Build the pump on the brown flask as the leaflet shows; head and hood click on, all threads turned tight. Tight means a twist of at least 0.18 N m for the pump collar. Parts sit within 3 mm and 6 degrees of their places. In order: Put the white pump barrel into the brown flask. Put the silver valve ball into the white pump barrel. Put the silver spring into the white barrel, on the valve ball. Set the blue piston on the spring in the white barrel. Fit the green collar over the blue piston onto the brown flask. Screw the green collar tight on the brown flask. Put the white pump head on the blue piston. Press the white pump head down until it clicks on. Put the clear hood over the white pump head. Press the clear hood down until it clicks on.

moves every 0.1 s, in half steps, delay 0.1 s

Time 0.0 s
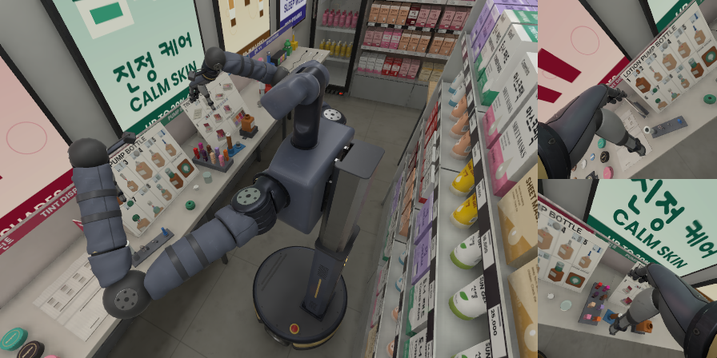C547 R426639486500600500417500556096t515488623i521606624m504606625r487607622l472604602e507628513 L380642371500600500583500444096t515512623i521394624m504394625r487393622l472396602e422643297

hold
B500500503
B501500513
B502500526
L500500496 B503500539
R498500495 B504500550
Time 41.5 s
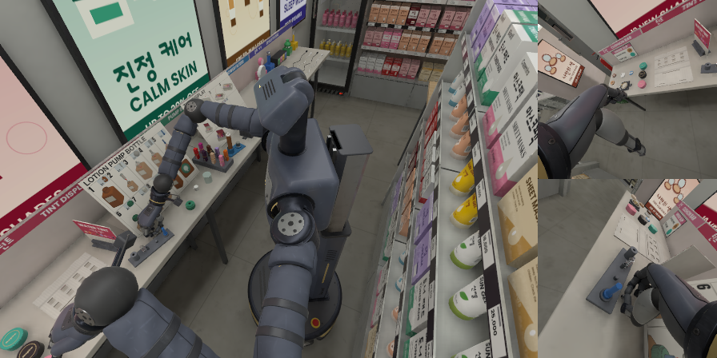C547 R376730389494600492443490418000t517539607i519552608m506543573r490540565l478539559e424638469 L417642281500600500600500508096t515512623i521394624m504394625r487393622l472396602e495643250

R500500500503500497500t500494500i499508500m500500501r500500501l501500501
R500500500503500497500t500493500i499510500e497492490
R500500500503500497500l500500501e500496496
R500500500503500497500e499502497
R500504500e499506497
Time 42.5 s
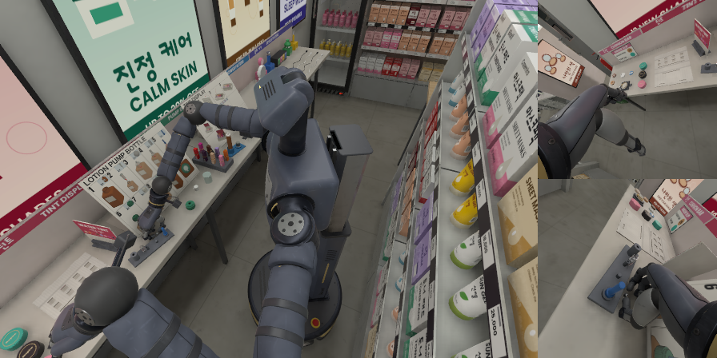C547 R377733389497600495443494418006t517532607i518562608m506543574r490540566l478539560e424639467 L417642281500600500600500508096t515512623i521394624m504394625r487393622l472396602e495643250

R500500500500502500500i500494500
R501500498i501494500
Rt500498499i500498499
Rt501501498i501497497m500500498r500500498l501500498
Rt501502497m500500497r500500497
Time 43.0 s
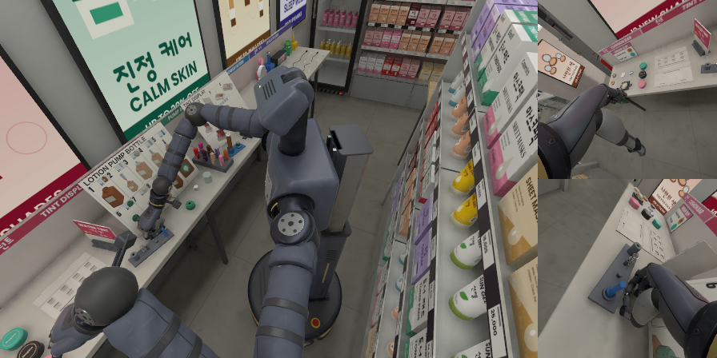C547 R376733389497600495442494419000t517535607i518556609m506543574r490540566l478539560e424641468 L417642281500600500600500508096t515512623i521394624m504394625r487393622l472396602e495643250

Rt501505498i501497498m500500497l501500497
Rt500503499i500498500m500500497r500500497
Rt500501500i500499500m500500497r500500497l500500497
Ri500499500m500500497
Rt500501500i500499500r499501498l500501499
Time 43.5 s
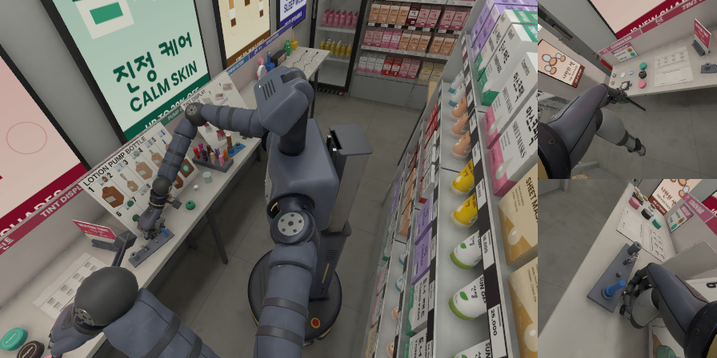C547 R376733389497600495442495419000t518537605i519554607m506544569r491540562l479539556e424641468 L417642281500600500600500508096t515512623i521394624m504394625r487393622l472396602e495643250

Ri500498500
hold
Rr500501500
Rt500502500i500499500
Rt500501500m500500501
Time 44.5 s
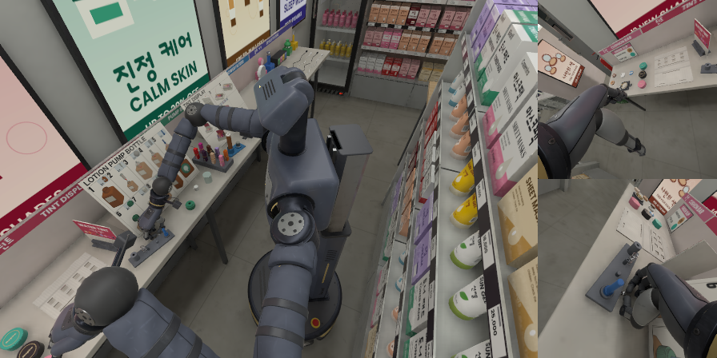C547 R377733389497600495442494419001t517535606i518558607m507543569r490541563l479539558e424641468 L417642281500600500600500508096t515512623i521394624m504394625r487393622l472396602e495643250

R502500501i500501500m500500502r500499501
R504498500500504500500m500500502r500499501
R505498498500508500500m500500502r500499501
R505498498500510500500m500500502
R503496497500508500500
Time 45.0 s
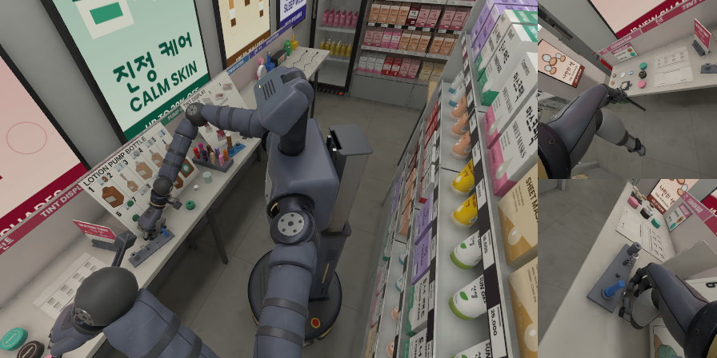C547 R377733389497600496440495420004t517533607i518561608m507543573r490540566l478539559e424642469 L417642281500600500600500508096t515512623i521394624m504394625r487393622l472396602e495643250

hold
hold
hold
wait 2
Rt500505500i500495500
hold
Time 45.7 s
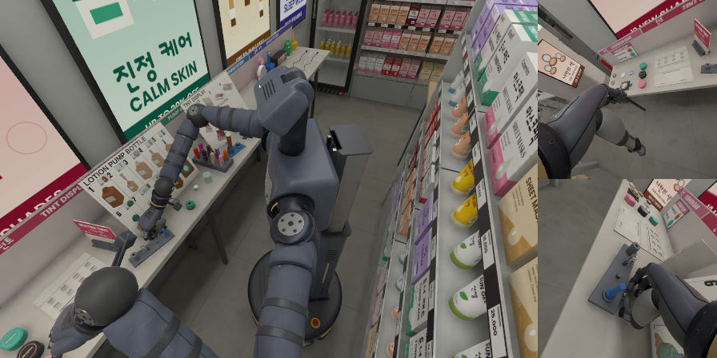C547 R378733388497600496437495423004t517533607i518561608m507543574r490540566l478539559e425644470 L417642281500600500600500508096t515512623i521394624m504394625r487393622l472396602e495643250

Ri501495500
Ri501495500
Rt500496499i500499499
Rt500499498i500498498m500500499r500500499
Rt501501498m500500497r500500497l501501498
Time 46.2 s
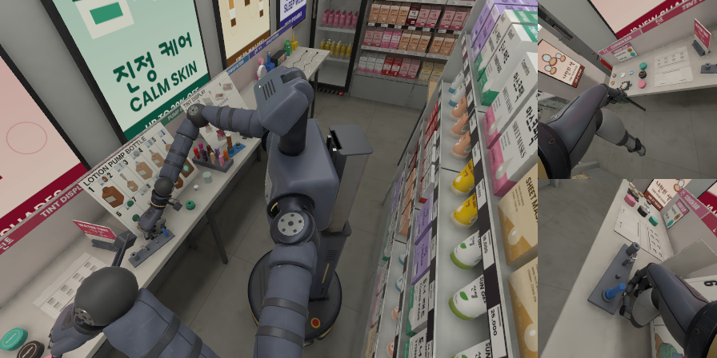C547 R378733388497600496437495423000t517535606i519555608m507543574r490540566l478539559e425644470 L417642281500600500600500508096t515512623i521394624m504394625r487393622l472396602e495643250

Ri500498499l501500497
Rm500500497r500500497
Rm500500497r500501498l500500498
Rt500502500r500501498
Rl500501499
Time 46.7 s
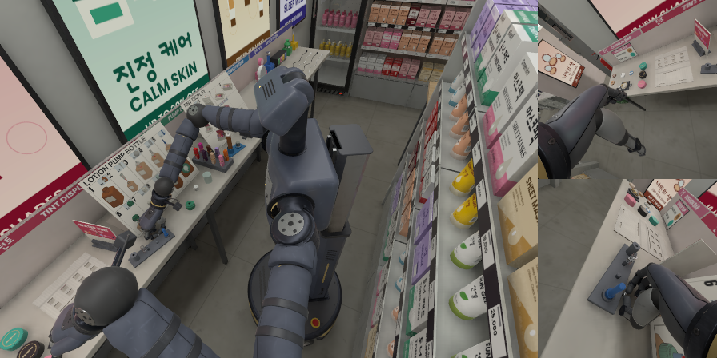C547 R378733388497600496437495422000t518535606i519554607m507543569r490540562l479539556e425644470 L417642281500600500600500508096t515512623i521394624m504394625r487393622l472396602e495643250

hold
hold
hold
R500500500
hold
R500498500
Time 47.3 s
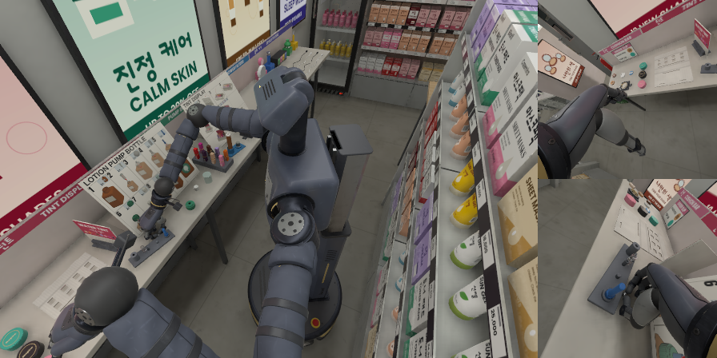C547 R378733388497600496437495423000t518535606i519554607m507543569r490541561l479540555e425644470 L417642281500600500600500508096t515512623i521394624m504394625r487393622l472396602e495643250

R500496500
R500496500
R500496500
R499494502e498486495
R499492502e498486495
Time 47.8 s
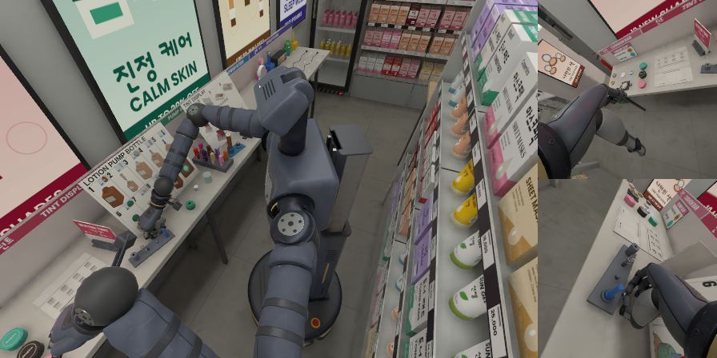C547 R377732388497600496437495423000t518535606i519554607m507543569r490541561l479540555e425643470 L417642281500600500600500508096t515512623i521394624m504394625r487393622l472396602e495643250

R500492500e500492500
R500492500e499498502
R500492500e500494500
Re500496500
hold
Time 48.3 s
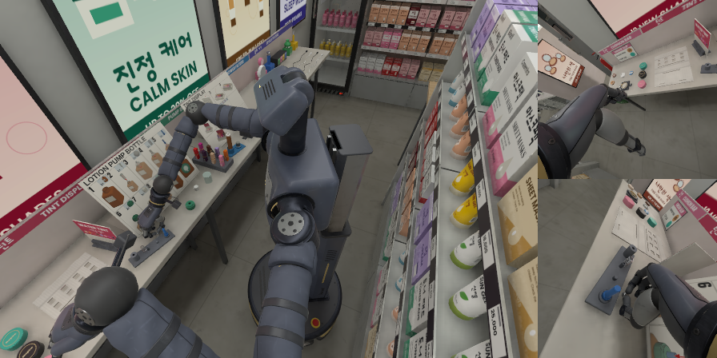C547 R377730388497600496437495423000t518535606i519554607m507543569r490541561l479540555e424641470 L417642281500600500600500508096t515512623i521394624m504394625r487393622l472396602e495643250

hold
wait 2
R500482500
R501462503500504500500
R507440515500514500500
R518428532500524500500
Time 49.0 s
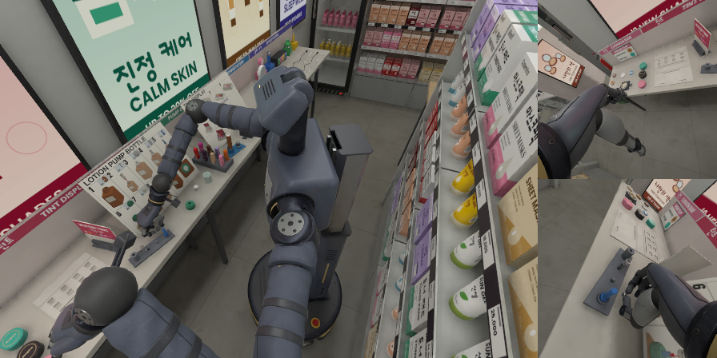C547 R377726388497600496436495423000t518535606i519554607m507543569r490541561l479540555e425638471 L416642281500600500600500508096t515512623i521394624m504394625r487393622l472396602e495643250

R528432557500530500500
R537446578500530500500
R542456588501530498500
R544458589501530498500t499503498
R542458588501528498500i501497499m500501499r500501499l500500499
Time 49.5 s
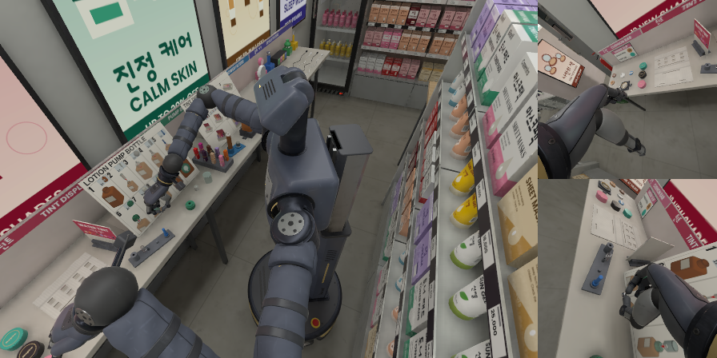C547 R385710404496600497419494442000t518535606i519554607m507543569r490541561l479540555e435633490 L417642281500600500600500508096t515512623i521394624m504394625r487393622l472396602e495643250

R542460588502528501500t500503498e567484572
R545464591503528499500m500501498r499501498e574488570
R545468591501528498500e578496565
R544472593501528498500
R546476594501528498500
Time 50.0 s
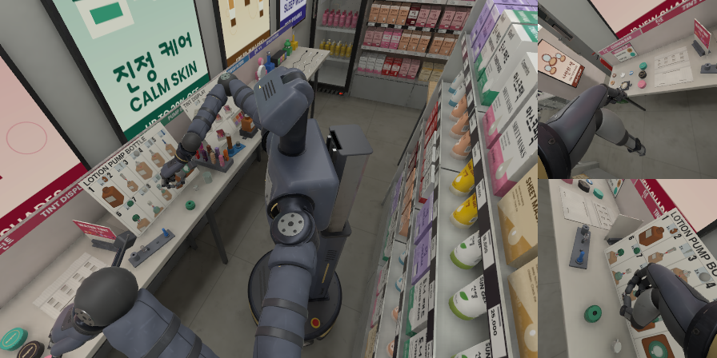C547 R397700428495600498406494466000t517535606i519555608m507545567r490542559l478540554e454631509 L417642281500600500600500508096t515512623i521394624m504394625r487393622l472396602e495643250

R545480596501528498500
R545484596501530498500
R545486598503532499500
R543488597503532499500
R540492598501530498500
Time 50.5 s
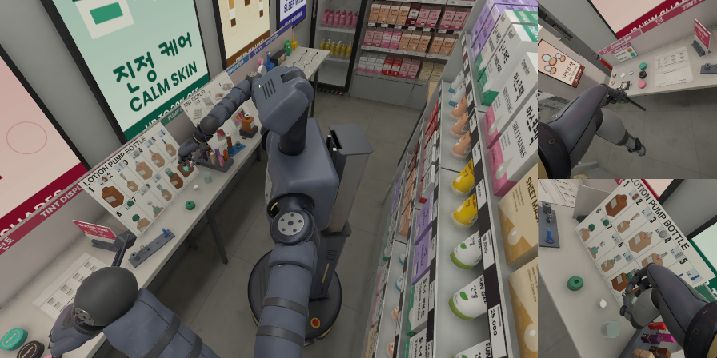C547 R409694454494600499400494493000t517535606i519555608m507545566r490542559l478540554e482638523 L417642281500600500600500508096t515512623i521394624m504394625r487393622l472396602e495643250

R540496600501530498500e613552512
R541498601501530498500i500497499e609558500
R544500600500530500500e610552492
R547500597502530501500e602546483
R550500595503530499500e594540477
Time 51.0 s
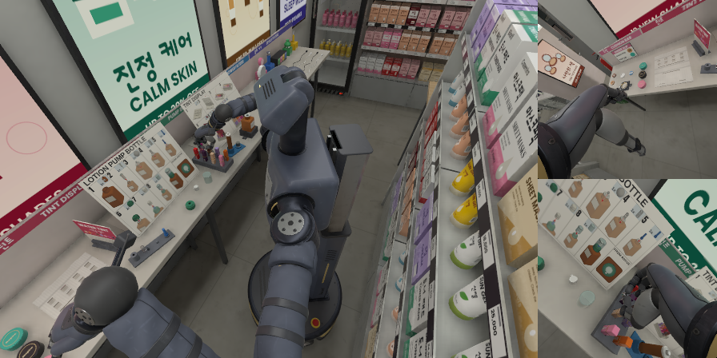C547 R421693480494600500402495521000t517536606i519554608m507545566r490542559l478540554e512651525 L417642281500600500600500508096t515512623i521394624m504394625r487393622l472396602e495643250

R551498594501530498500l500501499e587534473
R551500594501530498500t501502499e580530470
R551498594502530501500m500499501l501500500e570524466
R549498593502530501500r500500501e563518468
R549498593500530500500l501499501e552514470
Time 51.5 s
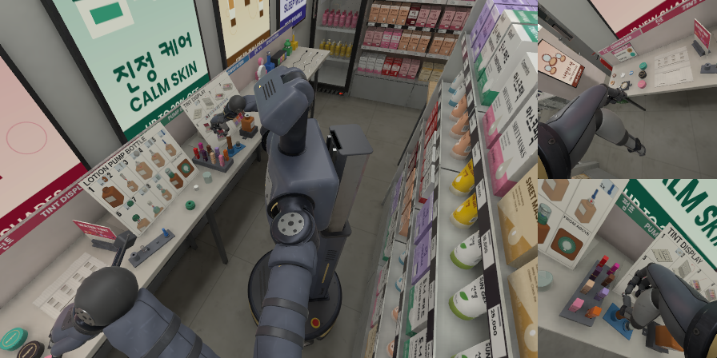C547 R435693505495600502412495547000t518535606i519554608m507544567r490542559l478541553e535661517 L417642281500600500600500508096t515512623i521394624m504394625r487393622l472396602e495643250

R546498594500528500500e542510473
R545498596503526499500e534510477
R545498596503528499500e529508481
R545496596500530500500e518504485
R547496597500530500500e518502487
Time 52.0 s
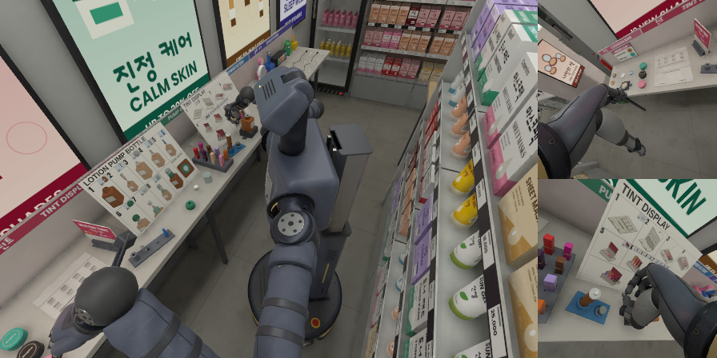C547 R448692531496600504427495568000t518535606i519554608m507544567r490542560l479540554e546664510 L417642281500600500600500508096t515512623i521394624m504394625r487393622l472396602e495643250

R547496597500528500500e512500492
R545498596503528499500e503502497
R541504586503528499500
R534512570500524500500
R520520544500514500500i501497498
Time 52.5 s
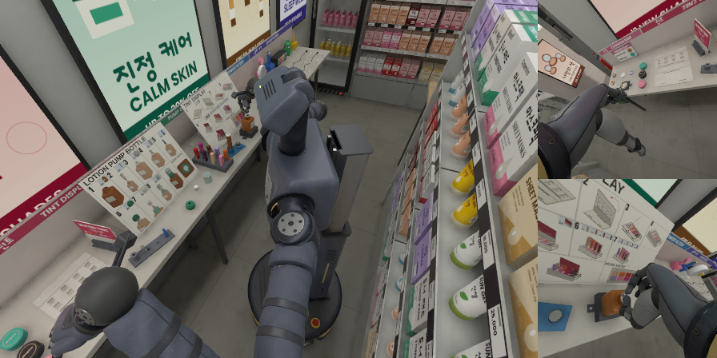C547 R460692556497600504448495585000t518535606i519554608m507544567r490542560l479540554e549664508 L417642281500600500600500508096t515512623i521394624m504394625r487393622l472396602e495643250

R508524520e501508496
R502516505i500497498
hold
hold
hold
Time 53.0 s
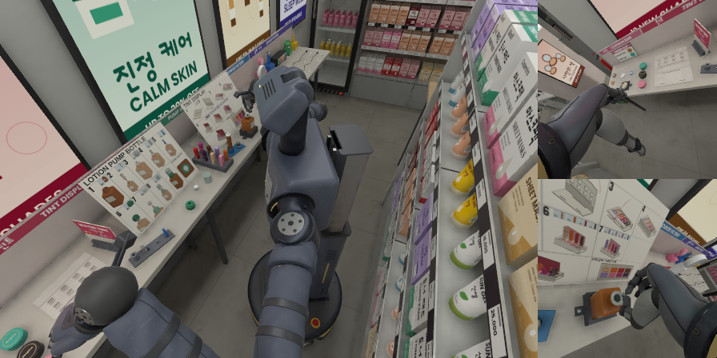C547 R463696562498600504453495588000t518535606i519554608m507544567r490542560l479540554e549665507 L417642281500600500600500508096t515512623i521394624m504394625r487393622l472396602e495643250

hold
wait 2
R500510500
R502520501
R501522503
R501518503
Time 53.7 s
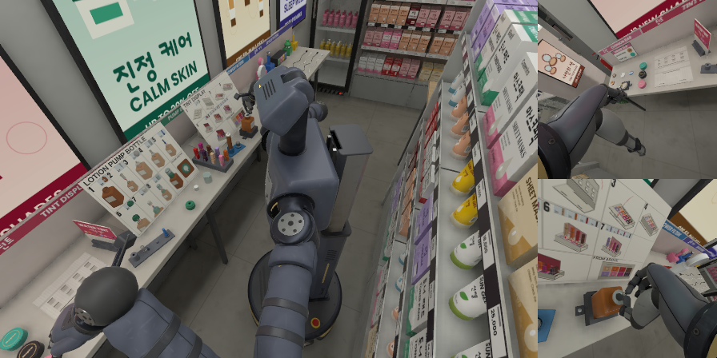C547 R463699562498600505453495588000t518535606i519554608m507544567r490542560l479540554e549665507 L417642281500600500600500508096t515512623i521394624m504394625r487393622l472396602e495643250

R500514500
R500512500e501510496
hold
hold
hold
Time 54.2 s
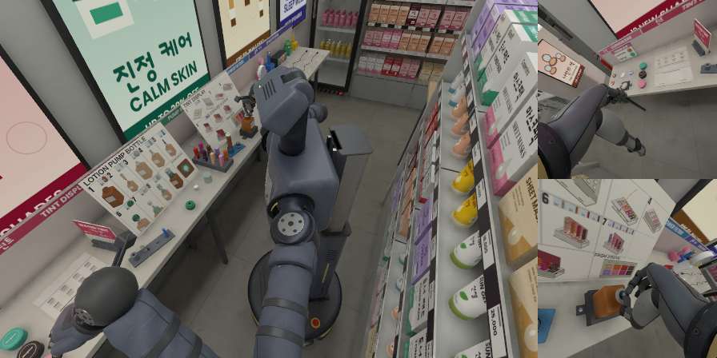C547 R463702562498600505453495588000t518535606i519554608m507544567r490542560l479540554e550666506 L417642281500600500600500508096t515512623i521394624m504394625r487393622l472396602e495643250

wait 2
Rt500501500i500499499
R500500500500502500500t500501500i500499500
Rt500498500i500502500
R500500500500502500500t500497500i500503500
Rt500495500i499507500m500500501r500500501
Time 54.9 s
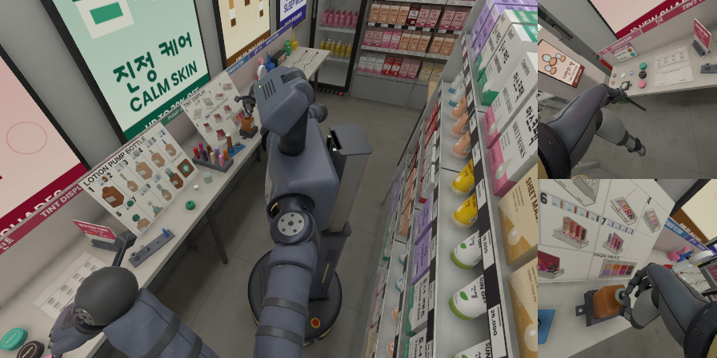C547 R463702562498600505454495589000t518534606i519555608m507544567r490542560l479540554e549666507 L417642281500600500600500508096t515512623i521394624m504394625r487393622l472396602e495643250

R500498500500502500500t500495500i499509500m500500504r500500502l500500502
R500490500t500497500m500500505
R500480500m499500505r500500502
R501468498r500500502l500500502
R501460498r500500502e496494505
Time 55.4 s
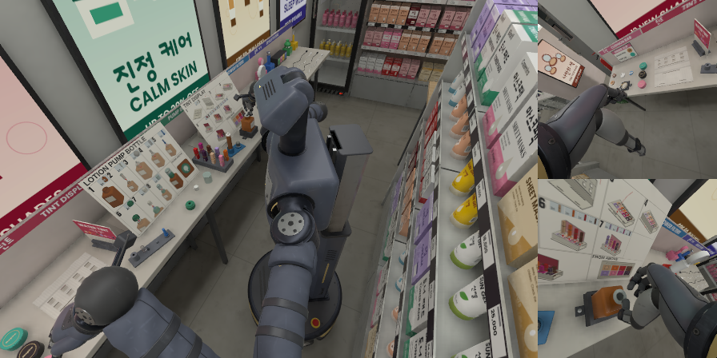C547 R463699562498600505455495589010t518529606i518564608m506543573r490542562l478540556e549666507 L417642281500600500600500508096t515512623i521394624m504394625r487393622l472396602e495643250

R500468500m500500501r500500502l500500502
R497480501
R500490500r500499501l501500501
Rr500499501
Rl501499501
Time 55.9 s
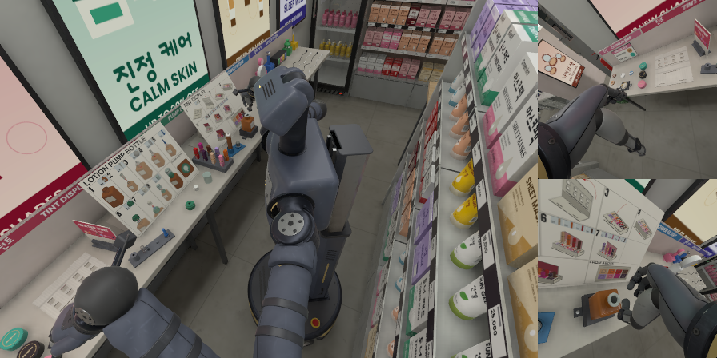C547 R463693562498600505455495589010t518529606i518565608m506543574r490541565l478540559e549664508 L417642281500600500600500508096t515512623i521394624m504394625r487393622l472396602e495643250

R500500500r500499501
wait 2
Rt500499502i499501502
Rt500493509i498509510
Rt501479517i497524517
Rt501467515i498532513
Rt500468507i500526505
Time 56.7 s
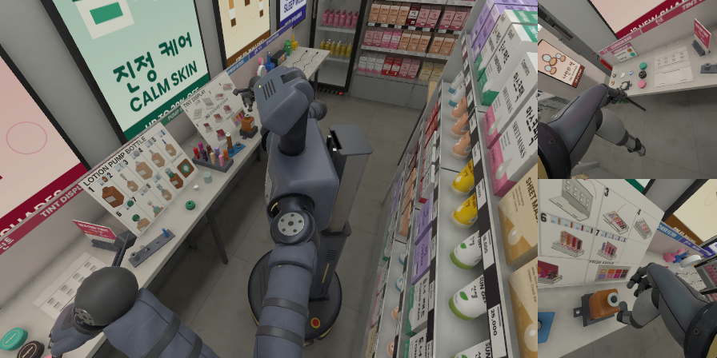C547 R463693562498600505455495589024t518521616i515576620m506543574r490540566l479539560e549664508 L417642281500600500600500508096t515512623i521394624m504394625r487393622l472396602e495643250

Rt497481500i501516498
Rt497491498
hold
hold
hold
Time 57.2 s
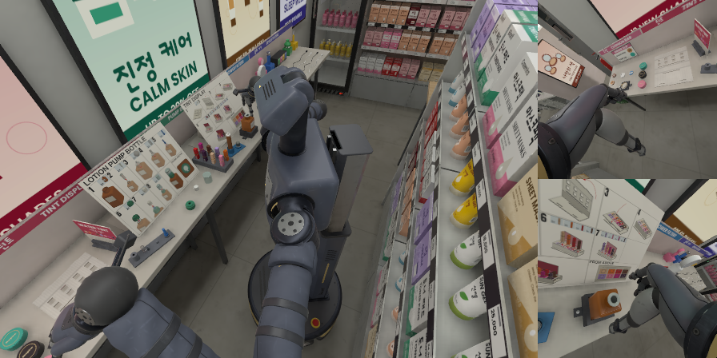C547 R463693562498600505455495589069t516488623i515601625m506543574r490540566l479539560e549664508 L417642281500600500600500508096t515512623i521394624m504394625r487393622l472396602e495643250

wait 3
R500482500500498500500t500513502i500494501
R498464495t500518502i500489500
R483460466500496500500t500516501e493492508
R468468432500492500500t500512500i500495498e491498507
R458486412500492500500t500512500i500492499e488500508
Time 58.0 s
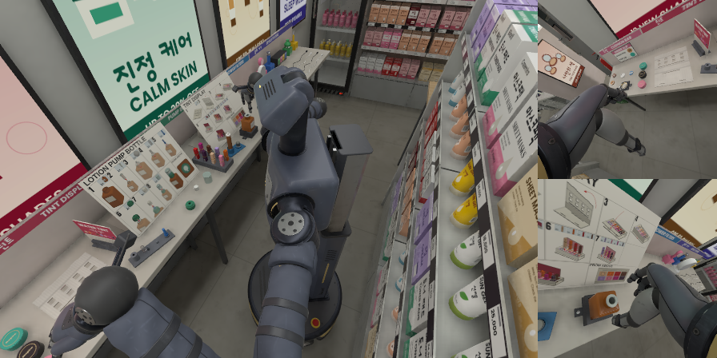C547 R462687559497600504453495588048t516504625i515590626m506543574r490540566l479539560e548662509 L417642281500600500600500508096t515512623i521394624m504394625r487393622l472396602e495643250

R456502405500494500500t500514500i500488500e483498511
R455512402500494500500t500512500i500487500e480496514
R455512404500492500500t500509500i500488500e470494519
R455512404498492499500t500508500i500488500e461492524
R453512403498494499500t500501499i500496499e448486530
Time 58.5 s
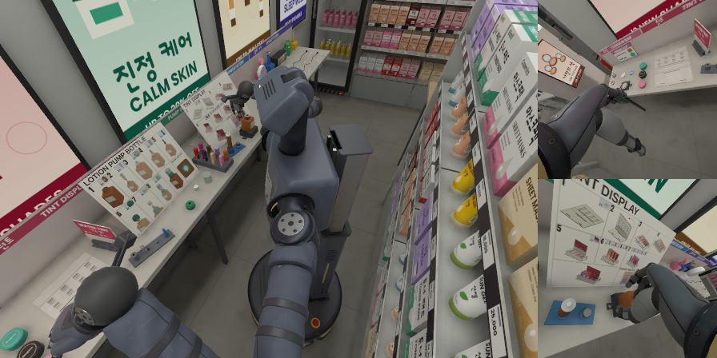C547 R450687535497600505447494585023t515521625i515575625m506543574r490540566l479539560e543661512 L417642281500600500600500508096t515512623i521394624m504394625r487393622l472396602e495643250

R453512403500494500500t501512497i501488497m500500498r500500498l500501498e439480533
R452510405500494500500t500500499i500499500m500501500r500501500l500501500e427476535
R447510408498494499500t500509498i501491498m500500499r500500499l500500499e411470537
R442512410497492501500t499497502i499503502m500500501r500500501l500500501e396462532
R442512408500492500500t500503500i500497500e383454527
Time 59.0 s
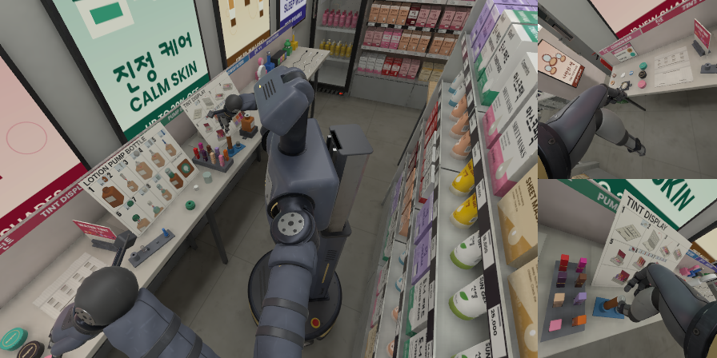C547 R437690509497600505443494582010t516529623i516565624m506544573r490541565l479540559e525656522 L417642281500600500600500508096t515512623i521394624m504394625r487393622l472396602e495643250

R444510404500492500500t501513496i501487496m500500498r500500498l500500498
R448510399498494499500t500498501i499502501m500500501r500500501l501500500
R455512398498494499500i499506502r500500501
R462512396500492500500
R466510396499492502500l500500501
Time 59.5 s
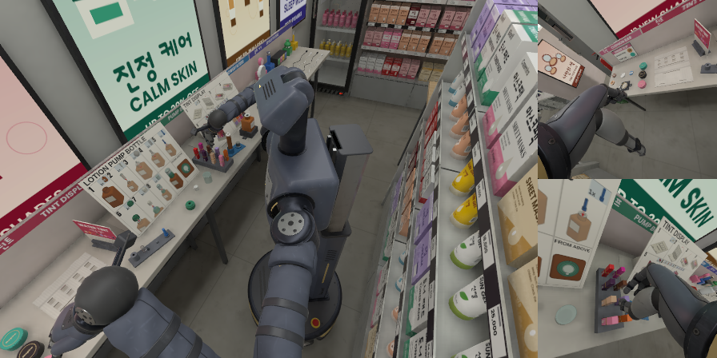C547 R422693483497600505438494578007t515531624i515563625m506543574r490540566l479539559e490641525 L417642281500600500600500508096t515512623i521394624m504394625r487393622l472396602e495643250

R468510396497492501500e371454445
R465510399498494499500
R462510402500494500500
R460512402500492500500
R455510402498492499500
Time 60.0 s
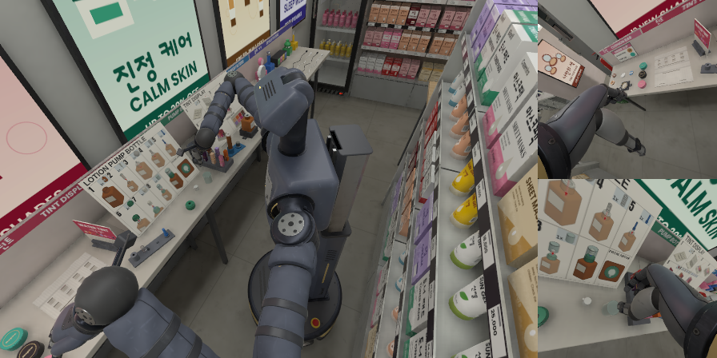C547 R412696456496600505433494574012t515528625i515565626m506543575r490540566l479539560e455630510 L417642281500600500600500508096t515512623i521394624m504394625r487393622l472396602e495643250

R455510402498492499500
R457510403500492500500
R455510402499492502500
R455510402499494502500
R455512402500494500500
